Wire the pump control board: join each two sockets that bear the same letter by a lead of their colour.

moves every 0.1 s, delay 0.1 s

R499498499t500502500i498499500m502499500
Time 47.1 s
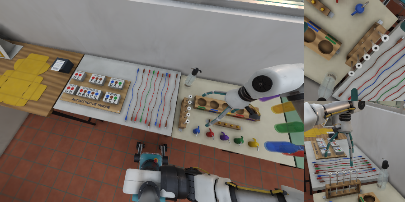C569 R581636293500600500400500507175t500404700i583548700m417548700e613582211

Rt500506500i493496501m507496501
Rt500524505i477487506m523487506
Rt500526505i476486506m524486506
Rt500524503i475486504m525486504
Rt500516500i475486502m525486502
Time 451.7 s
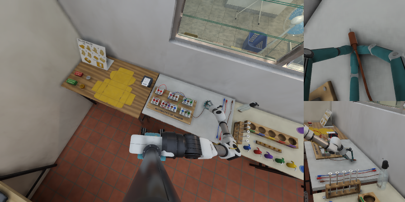C568 R659798363502573569498569427003t500489700i506503700m494504700e629700239

Rt500497499i503502499m497501499
hold
Rt500497499m497502499
Rt500495500i503502499m497502499
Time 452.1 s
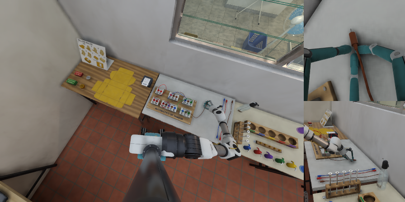C568 R659798363502573569498569427008t500487699i508505699m492504699e629700239

Rt500494501i503502500m496502500
Rt500494501i504502500m496503500
Rt500494501i505502501m495503501
Rt500495500i505502500m495503500
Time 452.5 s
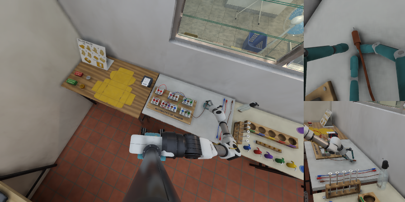C568 R659798363502573569498569427019t500480699i512507699m488507699e629700239

Rt500495500i504503500m495503501
Rt500495500i504503500m495503500
Rt500494500i505503500m495503500
Rt500494500i505503500m495503500
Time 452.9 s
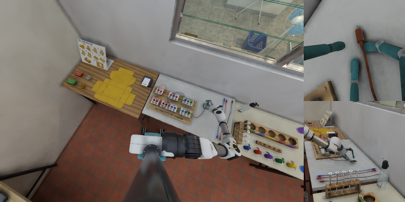C568 R659798363502573569498569427032t500473700i517510699m482510699e629700239

Rt500494500i506503501m493504501
Rt500494500i507504501m493504501
Rt500494500i507504502m493505502
Rt500495500i507505501m493505501
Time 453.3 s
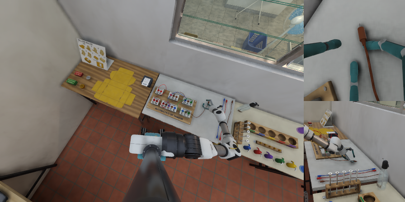C568 R659798363502573569498569427045t500465700i523512699m477512699e630700240

R498499499499500500500i506506501m494506501
Ri505506501m494507501
hold
hold
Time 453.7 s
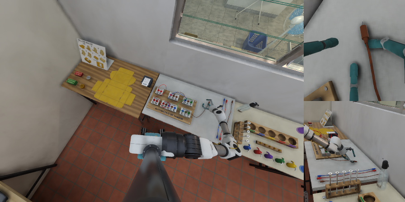C568 R659797364502573568498568427053t500460700i526514700m473514699e630700240

R497494500494499500500
R497488502488499501500
R498483503483500501500
R500480502480500501500i503502499m495502500
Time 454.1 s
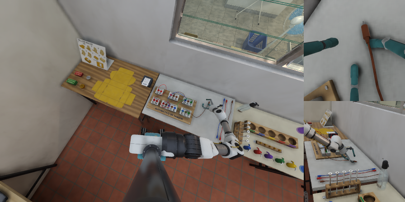C568 R658796364502576565498565424059t500460700i529517700m471518700e633695243

R501479501479500500500i504501499m495501499
R502479500478500500500i504501499
R501480501478501500500i503501500
R501480502478501501500
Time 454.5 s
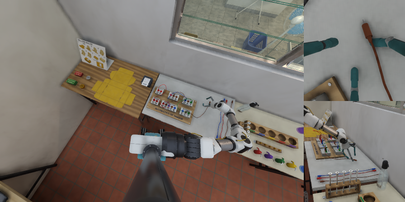C568 R658792363501589546498546411066t500460700i533520700m465521700e637683253

R500480502479501501500i501500500m500499500
R499480502481500501500
R498485501486500500500
Rm501500500
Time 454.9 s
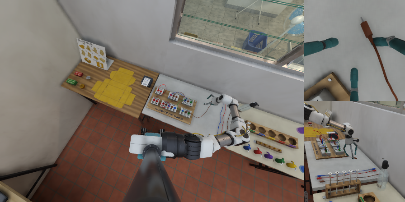C568 R659787363500597524497524403068t500460700i535520700m465520699e636683264

R498495499
hold
hold
hold
